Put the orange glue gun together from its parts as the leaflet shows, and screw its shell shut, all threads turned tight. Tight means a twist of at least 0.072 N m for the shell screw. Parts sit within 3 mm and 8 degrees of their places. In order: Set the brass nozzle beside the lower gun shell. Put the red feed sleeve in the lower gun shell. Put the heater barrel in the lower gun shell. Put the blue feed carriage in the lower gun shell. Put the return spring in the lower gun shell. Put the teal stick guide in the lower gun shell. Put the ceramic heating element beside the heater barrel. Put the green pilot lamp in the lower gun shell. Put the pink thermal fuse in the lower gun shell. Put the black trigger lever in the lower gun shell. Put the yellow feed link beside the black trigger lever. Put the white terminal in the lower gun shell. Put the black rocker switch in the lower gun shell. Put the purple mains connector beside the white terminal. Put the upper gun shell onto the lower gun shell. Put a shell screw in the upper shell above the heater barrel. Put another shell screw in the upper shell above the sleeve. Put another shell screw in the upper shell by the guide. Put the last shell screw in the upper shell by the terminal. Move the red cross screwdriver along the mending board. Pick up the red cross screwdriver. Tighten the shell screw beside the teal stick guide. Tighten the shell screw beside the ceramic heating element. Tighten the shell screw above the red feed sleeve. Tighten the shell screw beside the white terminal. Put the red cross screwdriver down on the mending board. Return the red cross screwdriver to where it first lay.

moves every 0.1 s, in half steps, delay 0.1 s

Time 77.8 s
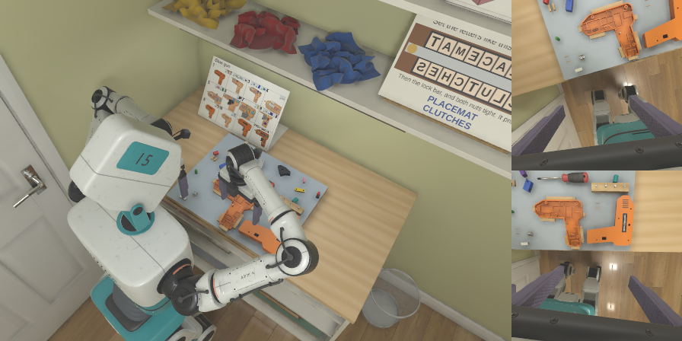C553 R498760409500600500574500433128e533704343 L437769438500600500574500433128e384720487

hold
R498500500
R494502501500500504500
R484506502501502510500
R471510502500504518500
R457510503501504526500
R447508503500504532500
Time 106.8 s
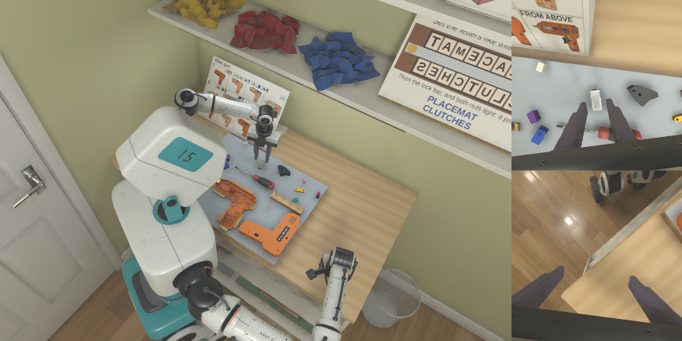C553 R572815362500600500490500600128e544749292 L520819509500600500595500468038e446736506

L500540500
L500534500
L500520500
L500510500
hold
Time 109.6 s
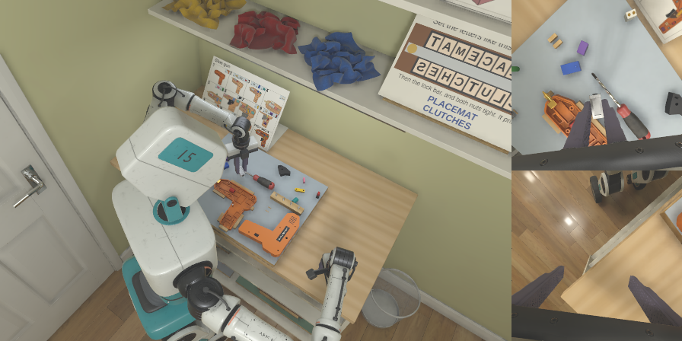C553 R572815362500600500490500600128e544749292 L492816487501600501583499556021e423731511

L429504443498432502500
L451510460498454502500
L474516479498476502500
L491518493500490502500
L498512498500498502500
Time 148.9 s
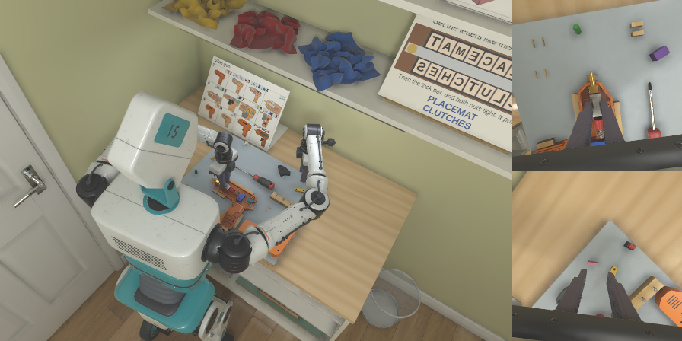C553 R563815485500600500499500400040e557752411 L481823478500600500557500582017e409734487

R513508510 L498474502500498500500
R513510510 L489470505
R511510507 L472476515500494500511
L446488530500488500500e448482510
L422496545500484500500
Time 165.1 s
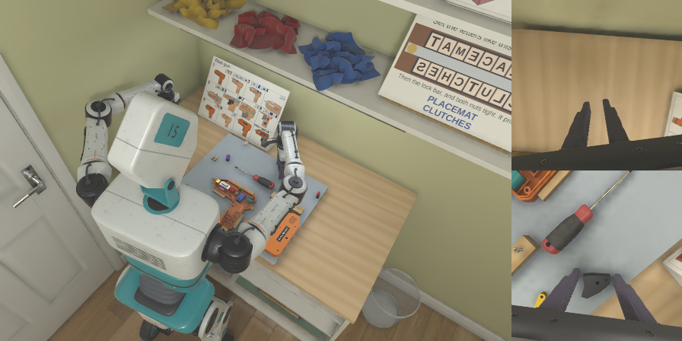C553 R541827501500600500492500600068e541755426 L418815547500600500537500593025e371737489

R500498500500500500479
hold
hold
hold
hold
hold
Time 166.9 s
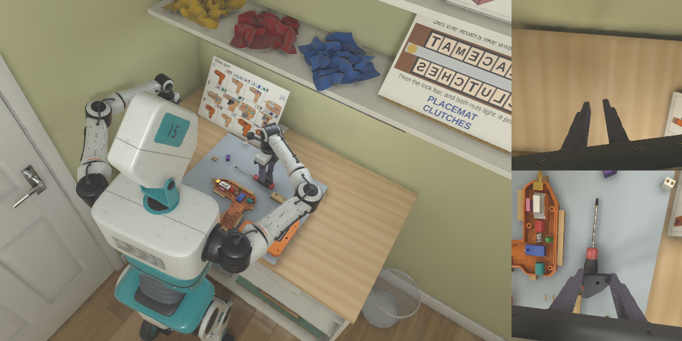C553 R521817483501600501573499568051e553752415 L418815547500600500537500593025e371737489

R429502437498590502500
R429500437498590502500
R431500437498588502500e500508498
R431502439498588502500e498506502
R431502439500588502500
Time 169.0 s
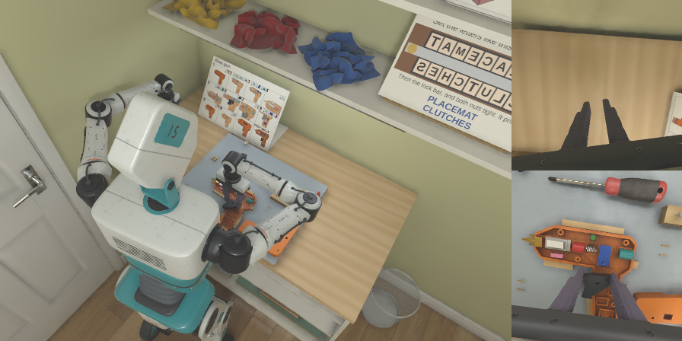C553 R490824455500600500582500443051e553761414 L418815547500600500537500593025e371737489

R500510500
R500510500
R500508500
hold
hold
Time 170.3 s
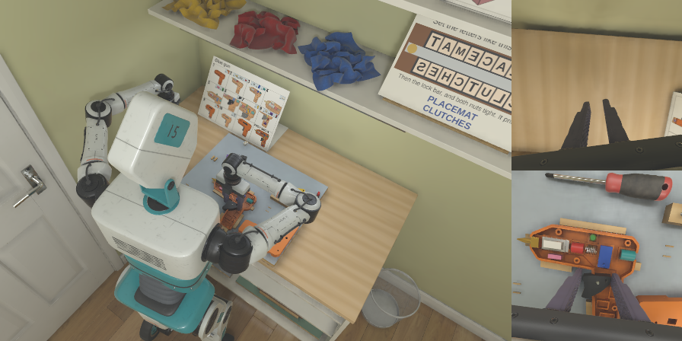C553 R490826455500600500582500443057e552762413 L418815547500600500537500593025e371737489

R500476500
R502460500
R508452503500502500500
R527466507498512500500
R553486515498526500473
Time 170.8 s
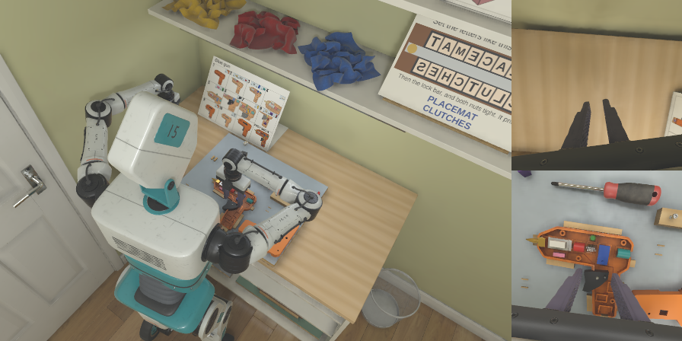C553 R491817456500600500582500442057e554758413 L418815547500600500537500593025e371737489

R584496525500540500500e531488464
R605498531500548500500e536488454
R617500533500554500500e534490452
R619502533500556498500
R619500535500556498500
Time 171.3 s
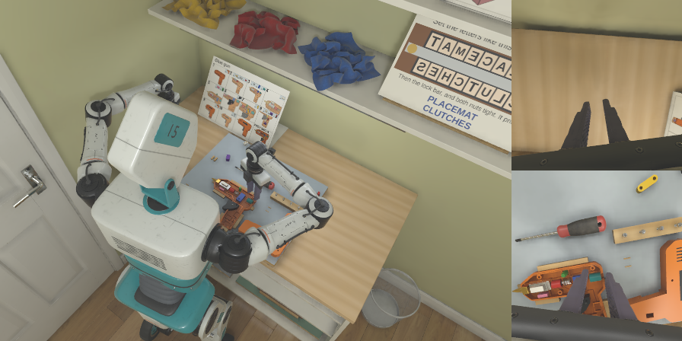C553 R517817463499600499551500414030e562755402 L418815547500600500537500593025e371737489

R619500533500556498500
R619500533502556498500
R617500533502554498500
R607500532500550498500
R593500528500544498500
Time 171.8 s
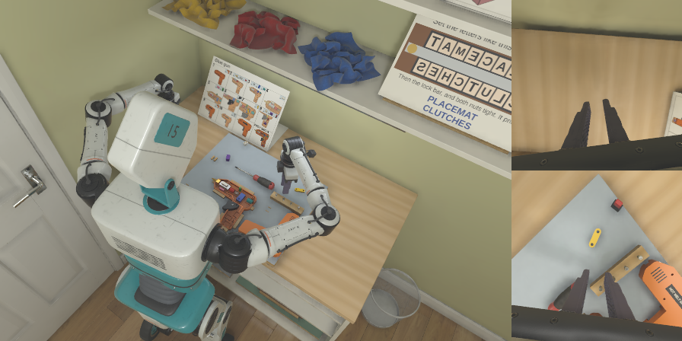C553 R549817472499600500501500400030e564755399 L418815547500600500537500593025e371737489

R562500520500530498500
R533500510502514498500
R511500505502504498500
R504500500500502498500
hold
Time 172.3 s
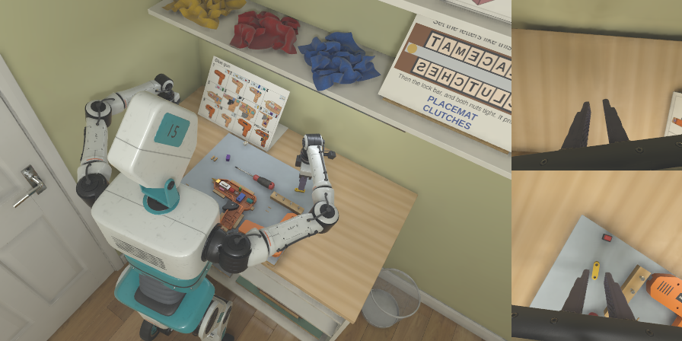C553 R561817475499600500481500402030e563754400 L418815547500600500537500593025e371737489

hold
R498510504
R495522505e498502502
R498538504
R500544502
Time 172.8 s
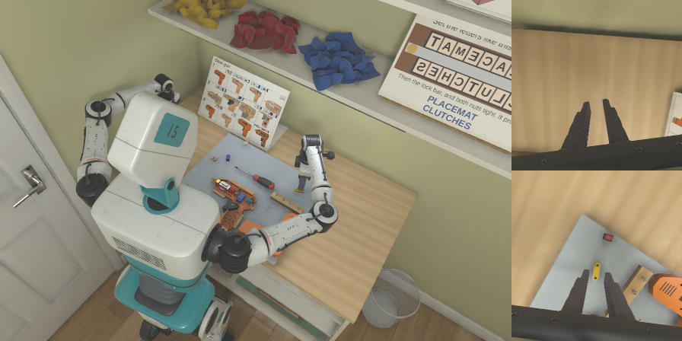C553 R561820476500600500481500402030e563755401 L418815547500600500537500593025e371737489

R498540498
R500526500
R500512500
hold
R500500500
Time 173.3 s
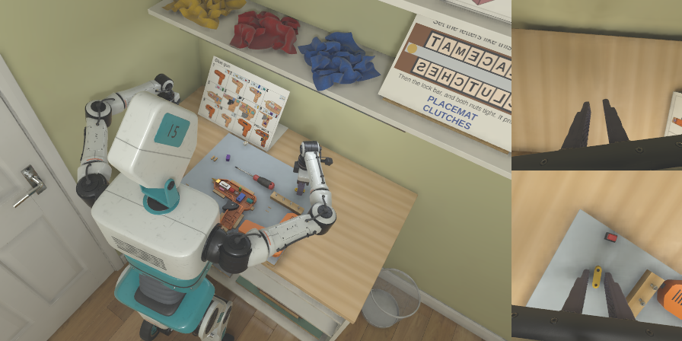C553 R561827476500600500481500402030e562758401 L418815547500600500537500593025e371737489

R500500500500500500479
hold
hold
hold
hold
hold
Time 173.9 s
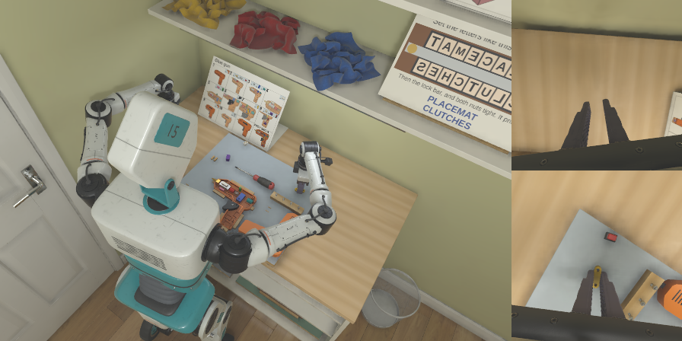C553 R561827476500600500481500402013e562758401 L418815547500600500537500593025e371737489

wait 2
R500488500
R496474500500498500500
R477458493500486500500
R453450486500470500500
R422464476500450500500
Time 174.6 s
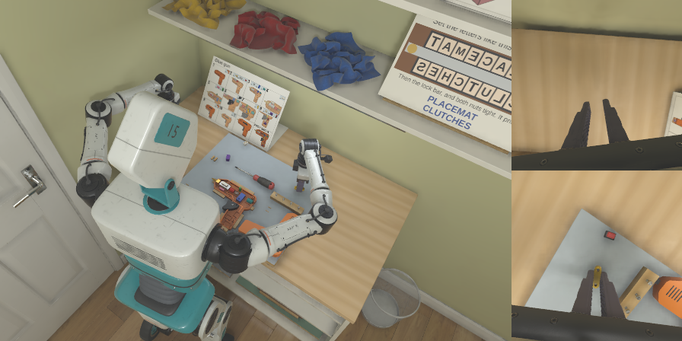C553 R557821475500600500489500401013e564755399 L418815547500600500537500593025e371737489

R395484471500432500500e505492493
R381498465500424500500
R379500465498422502500
R378502463498422502500
R375502464498422502500
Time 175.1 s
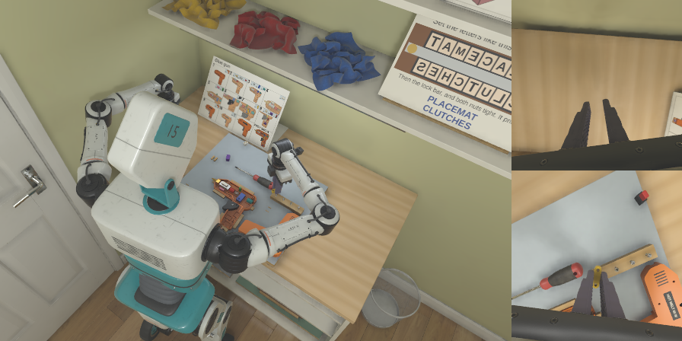C553 R528817466501600501551500414013e563755401 L418815547500600500537500593025e371737489

R377500465498422502500
R383500465498426502500
R405500472500438502500e473498539
R428500479500454502500
R459500489500474502500
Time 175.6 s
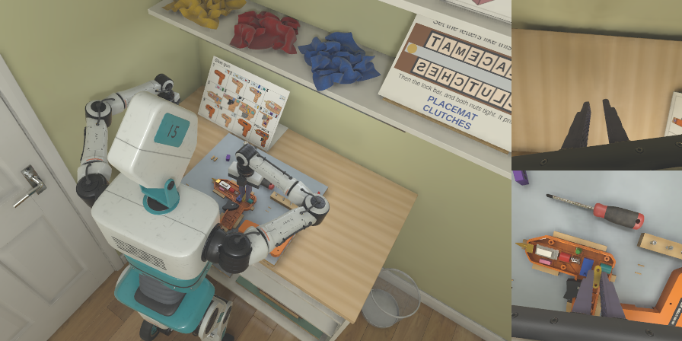C553 R499817458500600501593500464013e556756411 L418815547500600500537500593025e371737489

R485502494
hold
R500502500500500500500
hold
hold
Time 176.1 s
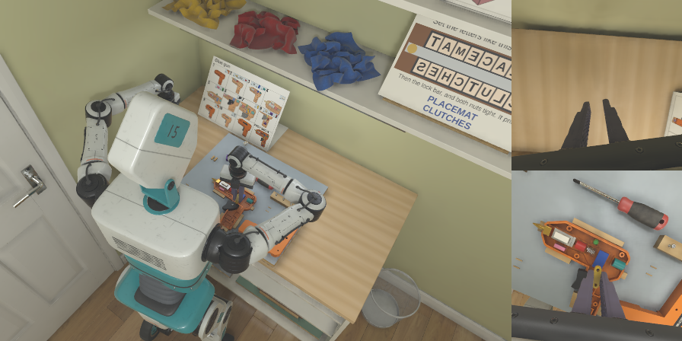C553 R495818457500600500596500471013e555757412 L418815547500600500537500593025e371737489

R500506500500502500500
R500512498
R500516498500502500500
R502514500
R500512500
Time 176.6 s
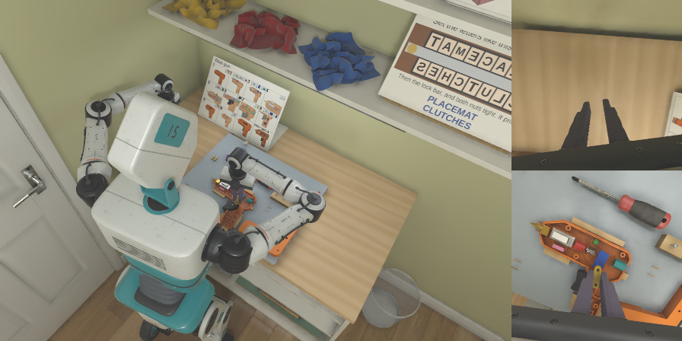C553 R495820456500600500595500470013e555758411 L418815547500600500537500593025e371737489

R500510500
R500510500
R500508500
hold
R500502500
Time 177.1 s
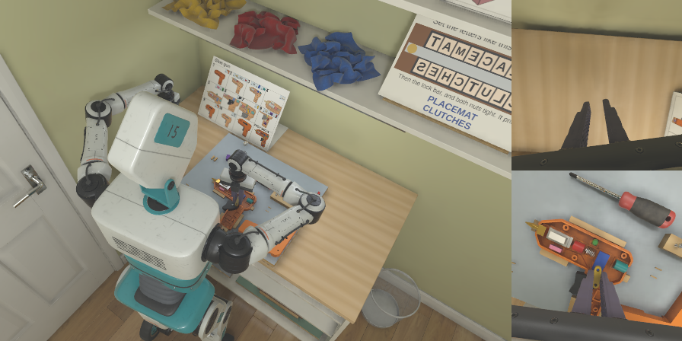C553 R495823456500600500595500470013e555759411 L418815547500600500537500593025e371737489

hold
hold
R500500500500500500510
R500500500500500500506
hold
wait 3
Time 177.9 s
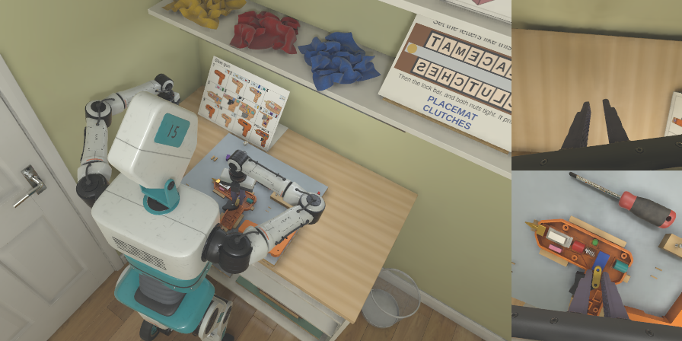C553 R495823456500600500595500470019e555759411 L418815547500600500537500593025e371737489

R500496500
R500486500
R504476500
R510470503
R532476506498500500506
R561488510498498500500
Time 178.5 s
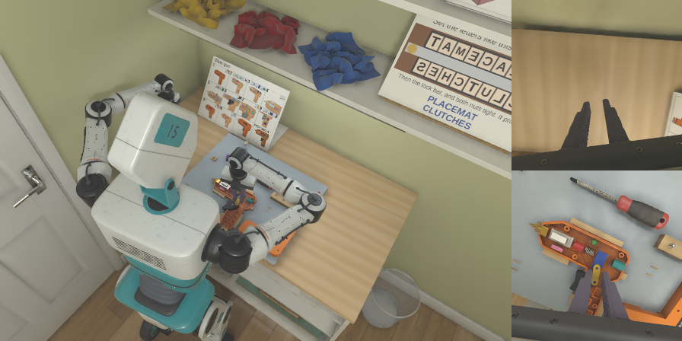C553 R496817457500600500595500470019e557756410 L418815547500600500537500593025e371737489

R587498511500498500500
R603500513500498500500
R611500516500498500500
R615500518500496498500e526488455
R617500517e521486460
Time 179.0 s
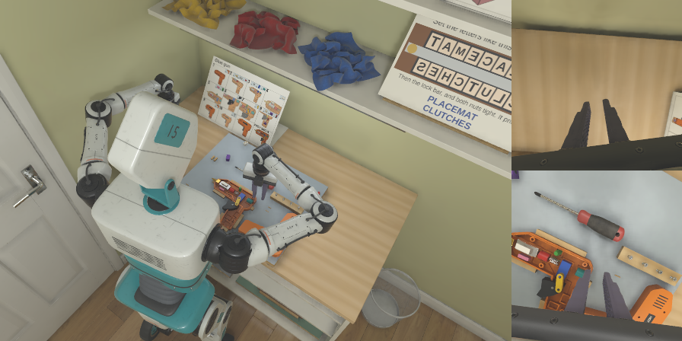C553 R522817460499600500596501472025e565754397 L418815547500600500537500593025e371737489

R615500516500498498500e516488468
R615500516500498500500e514490471
R615500516
R615500516502496498500
R615500516
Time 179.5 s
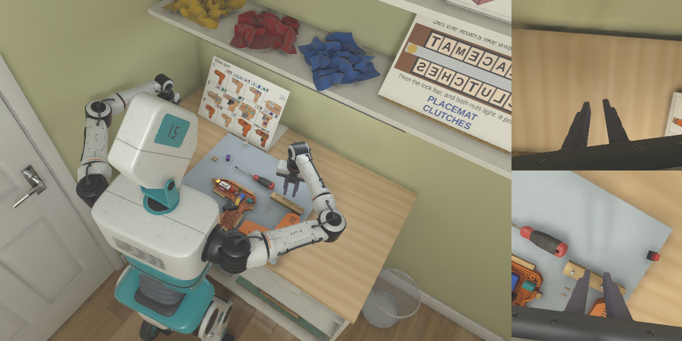C553 R554817465499600499597501474025e568752391 L418815547500600500537500593025e371737489

R607500515500498498500
R593500516500498498500
R571500513
R541500507
R518500504
